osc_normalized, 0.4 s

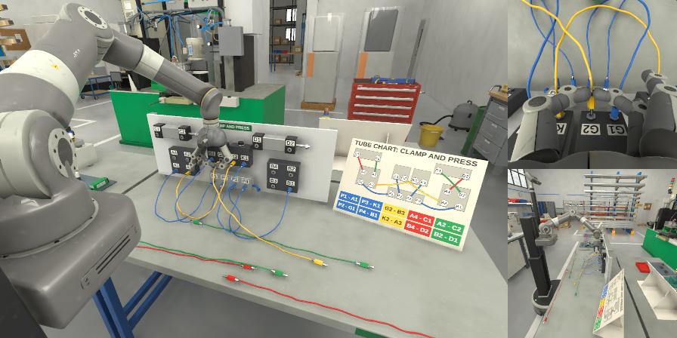R 690 -29 943, 1 0 -100, 15 99 0, 2, tips 0 -14 158, 30 93 177, 0 11 160, -30 94 177. Base. Camera -166 -378 1392, 87 19 -45, 21 -98 -2

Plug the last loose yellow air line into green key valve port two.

[0.038, -0.003, -0.021, 0.000, 0.000, 0.000, 1.00, 0.000, 0.029, -0.018, 0.000, 0.000, 0.000, 0.000, -0.038, -0.025, 0.000, 0.007, -0.007, 0.000, 0.000, 0.000]
